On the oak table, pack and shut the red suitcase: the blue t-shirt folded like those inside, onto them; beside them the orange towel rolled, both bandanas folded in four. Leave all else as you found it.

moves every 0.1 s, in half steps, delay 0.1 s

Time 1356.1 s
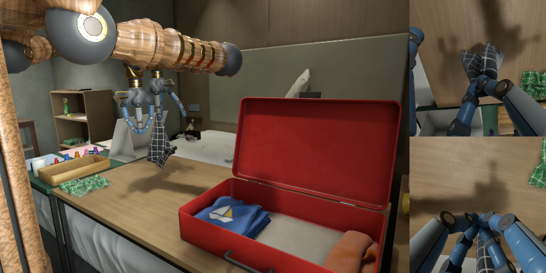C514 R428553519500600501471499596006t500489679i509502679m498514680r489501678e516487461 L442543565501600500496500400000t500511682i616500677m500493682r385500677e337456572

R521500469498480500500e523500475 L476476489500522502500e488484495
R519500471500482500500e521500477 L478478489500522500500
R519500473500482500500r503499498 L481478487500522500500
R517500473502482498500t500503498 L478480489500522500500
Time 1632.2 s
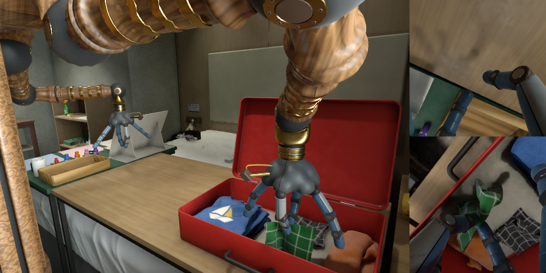C514 R545593393500600500563500578000t500490679i615500677m500509678r384500677e515477304 L388584587500600500559500419031t500525679i646500658m500475679r354500658e289511553

R506504510
R504504506
R504502504500500500500
hold
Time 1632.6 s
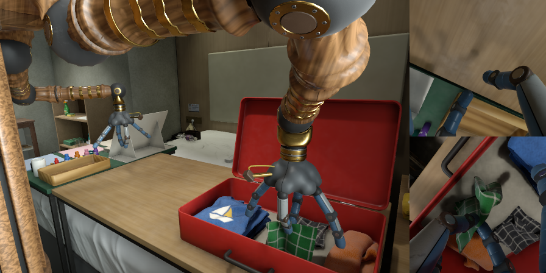C514 R546594395499600501563500578000t500490679i615500677m500509678r384500677e517478305 L388584587500600500559500419031t500525679i646500658m500475679r354500658e289511553

hold
hold
hold
hold
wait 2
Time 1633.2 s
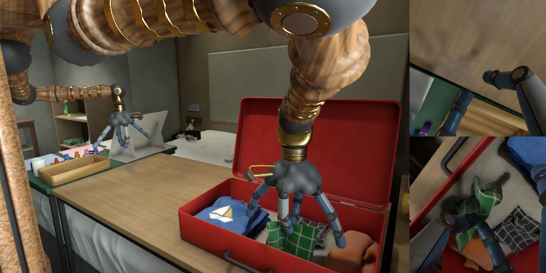C514 R547594395499600501563500578000t500490679i615500677m500509678r384500677e517478305 L388584587500600500559500419031t500525679i646500658m500475679r354500658e289511553

hold
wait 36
R500500500500500502500
R502502502
R504504504502500502500
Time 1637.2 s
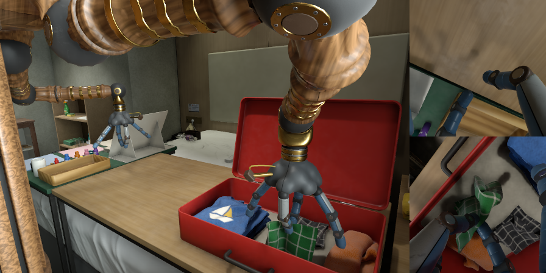C514 R547594395498600501563500578000t500490679i615500677m500509678r384500677e517479306 L388584587500600500559500419031t500525679i646500658m500475679r354500658e289511553

R506506506
R508508506502500502500
R508508506502500502500
R508510506502500502500
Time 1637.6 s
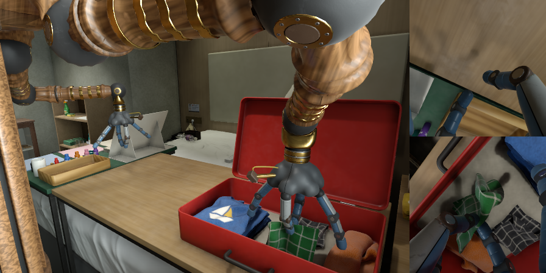C514 R549596397497600502563500578000t500490679i615500677m500509678r384500677e518481307 L388584587500600500559500419031t500525679i646500658m500475679r354500658e289511553

R508510506502500502500
R508510506502500502500
R508510506
R506512504502500500500
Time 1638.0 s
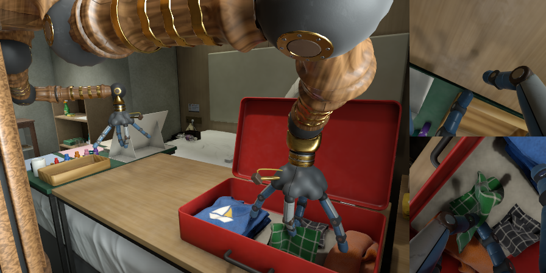C514 R550598398495600503563501578000t500490679i615500677m500509678r384500677e519483308 L388584587500600500559500419031t500525679i646500658m500475679r354500658e289511553

R506512504504500502500e506510508
R506512504e508508510
R504510504
R502508502502500500500
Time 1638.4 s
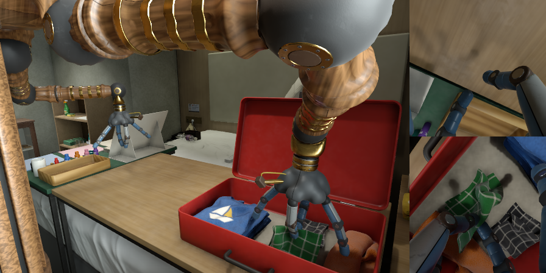C514 R552601400494600505563500578000t500490679i615500677m500509678r384500677e520485310 L388584587500600500559500419031t500525679i646500658m500475679r354500658e289511553

R500504500
hold
R498498500500500500500
hold
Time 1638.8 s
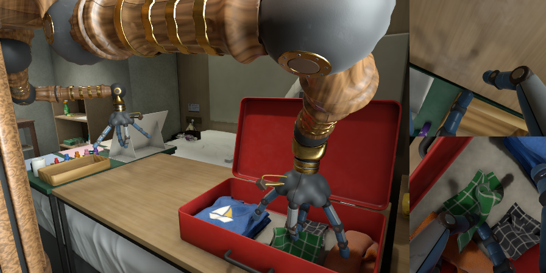C514 R552602400493600506563500578000t500490679i615500677m500509678r384500677e520486310 L388584587500600500559500419031t500525679i646500658m500475679r354500658e289511553

hold
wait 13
R498496498
R496492496
R492486494498500500500
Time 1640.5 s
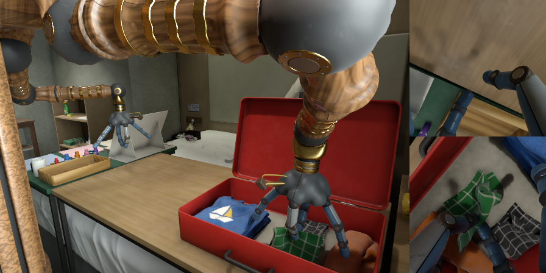C514 R552601400493600506563500578000t500490679i615500677m500509678r384500677e520486309 L388584587500600500559500419031t500525679i646500658m500475679r354500658e289511553

R490482492498500498500
R488478491498500498500
R484478491498500498500
R484478491498500498500
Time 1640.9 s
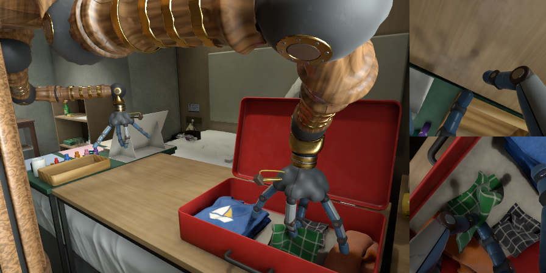C514 R550597398495600504563500578000t500490679i615500677m500509678r384500677e519482307 L388584587500600500559500419031t500525679i646500658m500475679r354500658e289511553

R486478489498500498500
R484478489498500498500
R482480489496500496500
R482482489
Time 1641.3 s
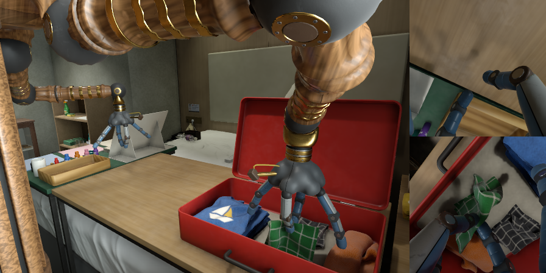C514 R547593396497600502563500578000t500490679i615500677m500509678r384500677e517478305 L388584587500600500559500419031t500525679i646500658m500475679r354500658e289511553

R483482487498500498500e496478496
R481482487496500498500
R480482489496500498500
R480482489
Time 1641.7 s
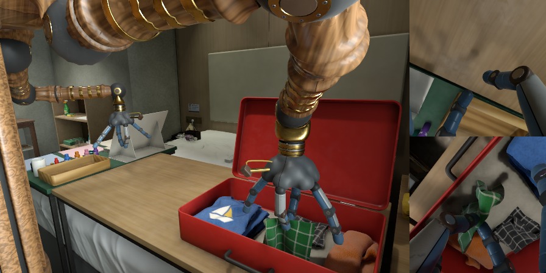C514 R543589393499600500563501578000t500490679i615500677m500509678r384500677e515474304 L388584587500600500559500419031t500525679i646500658m500475679r354500658e289511553

R481482487
R481486485
R481488485
R479492485e490484492
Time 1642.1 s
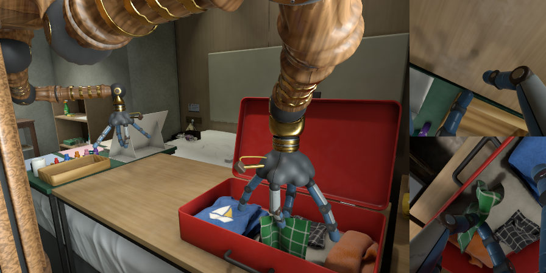C514 R539586391499600500563501578000t500490679i615500677m500509678r384500677e512471300 L388584587500600500559500419031t500525679i646500658m500475679r354500658e289511553

R481496483e494472496
R483500481e496468498
R485500483e498468500
R489502485e502472504
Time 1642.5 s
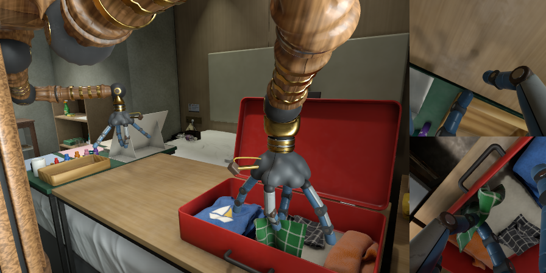C514 R536586387499600500563501578000t500490679i615500677m500509678r384500677e510465300 L388584587500600500559500419031t500525679i646500658m500475679r354500658e289511553

R492502490e506474508
R496502494e509478512
R500502498e511480513
R502506500e510494508
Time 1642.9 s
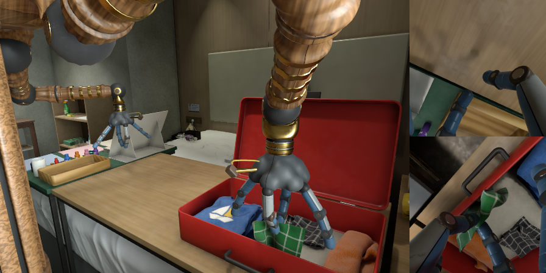C514 R535587386499600500563501578000t500490679i615500677m500509678r384500677e512460302 L388584587500600500559500419031t500525679i646500658m500475679r354500658e289511553

R502510500e508504504
R506510502
R510508504500500498500
R510508506
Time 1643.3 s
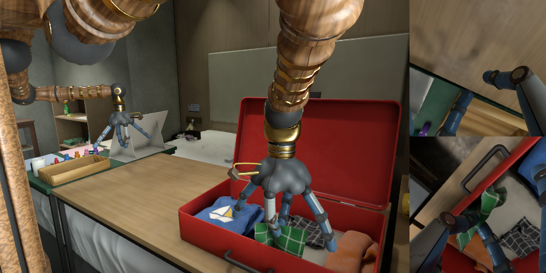C514 R537589386499600500563501578000t500490679i615500677m500509678r384500677e513461303 L388584587500600500559500419031t500525679i646500658m500475679r354500658e289511553

R510506506
R510506506
R512506507502500500500
R512506509
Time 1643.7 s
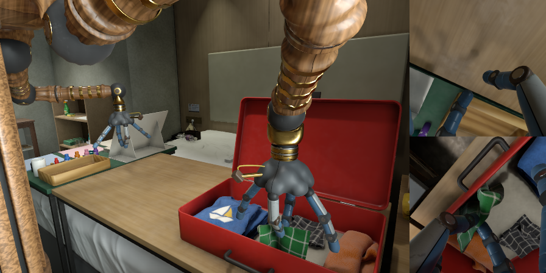C514 R540591388499600500563500578000t500490679i615500677m500509678r384500677e515464304 L388584587500600500559500419031t500525679i646500658m500475679r354500658e289511553

R510506508
R510506506
R510508506502500502500
R510508506
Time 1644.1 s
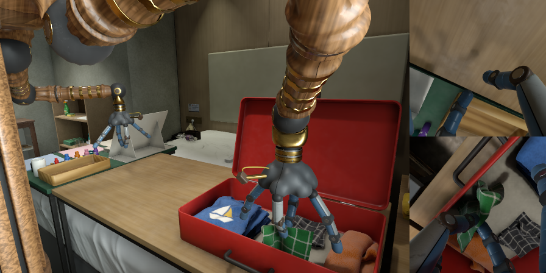C514 R542593390498600501563500578000t500490679i615500677m500509678r384500677e517466306 L388584587500600500559500419031t500525679i646500658m500475679r354500658e289511553

R510508506
R508508506
R508510506502500502500
R508510506
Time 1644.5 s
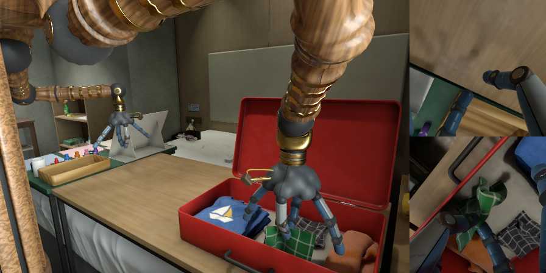C514 R544595392497600502563500578000t500490679i615500677m500509678r384500677e518468307 L388584587500600500559500419031t500525679i646500658m500475679r354500658e289511553

R508510506
R506508504502500500500
R506508504502500502500
R504506502
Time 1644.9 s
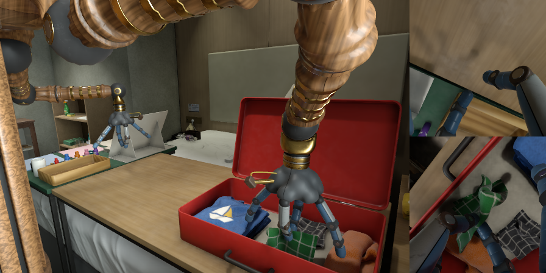C514 R546598393496600503563500578000t500490679i615500677m500509678r384500677e519471308 L388584587500600500559500419031t500525679i646500658m500475679r354500658e289511553

R502504502
hold
hold
hold
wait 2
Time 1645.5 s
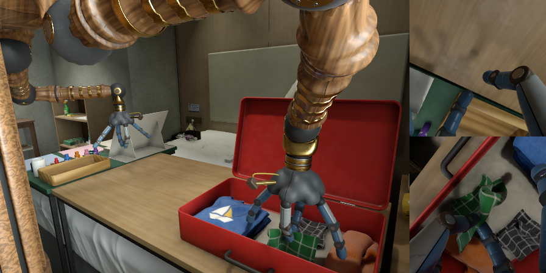C514 R547598393496600503563501578000t500490679i615500677m500509678r384500677e520471309 L388584587500600500559500419031t500525679i646500658m500475679r354500658e289511553

hold
hold
R498498500
hold
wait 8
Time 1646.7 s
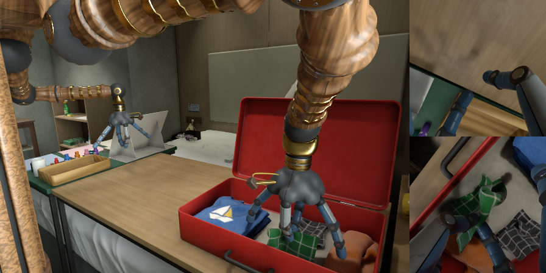C514 R547598393496600503563501578000t500490679i615500677m500509678r384500677e520471309 L388584587500600500559500419031t500525679i646500658m500475679r354500658e289511553

R500500500500500502500
R502502502
R504504506498500504500
R506506508496500504500e523500527
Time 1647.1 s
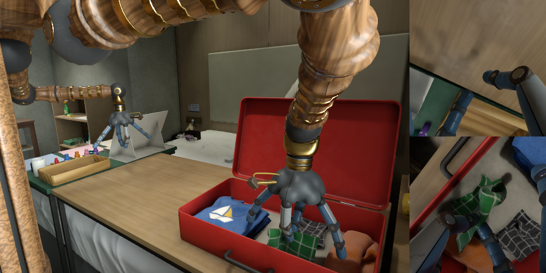C514 R547599394494600502563502578000t500490679i615500677m500509678r384500677e521472310 L388584587500600500559500419031t500525679i646500658m500475679r354500658e289511553

R508508508494500506500
R508508510494500508500
R508508510494500508500
R508506510494500508500
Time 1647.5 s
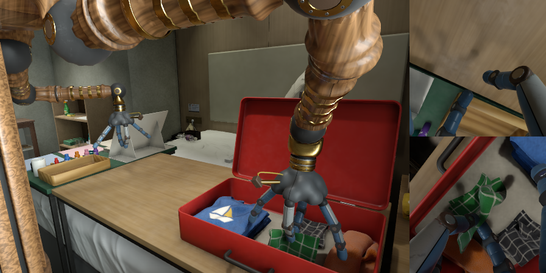C514 R549601396489599498563508577000t500490679i615500677m500509678r384500677e526473316 L388584587500600500559500419031t500525679i646500658m500475679r354500658e289511553

R507506512492500508500
R509506512492500506500
R509504512490500506500
R509504512490500508500
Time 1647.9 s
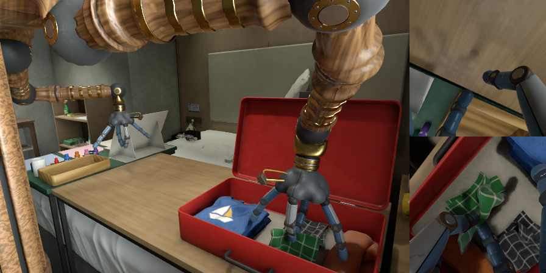C514 R551602399484598492562516577000t500490679i615500677m500509678r384500677e531475324 L388584587500600500559500419031t500525679i646500658m500475679r354500658e289511553

R509504512492500506500
R508502510494500506500
R506500506494500504500
R502498504496500502500
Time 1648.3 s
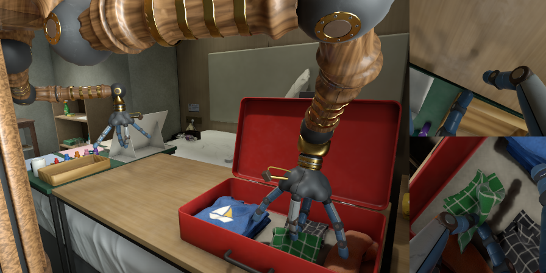C514 R553603401479597486561524575000t500490679i615500677m500509678r384500677e535477331 L388584587500600500559500419031t500525679i646500658m500475679r354500658e289511553

R500498502498500502500
hold
hold
hold
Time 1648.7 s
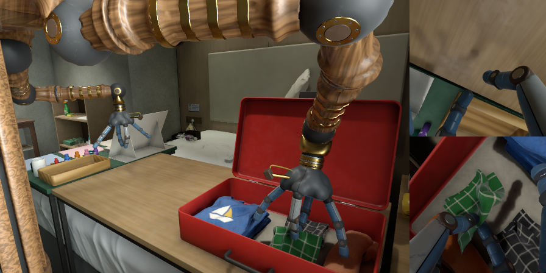C514 R553603402478596485561526575000t500490679i615500677m500509678r384500677e536477332 L388584587500600500559500419031t500525679i646500658m500475679r354500658e289511553

hold
Rt500516490i503500498m500477485r498500499
Rt500503495i515500492m500493493r486500492
Rt500489499i524500485m500510499r479500488
Rt500485500i521500486m500517501r479500487
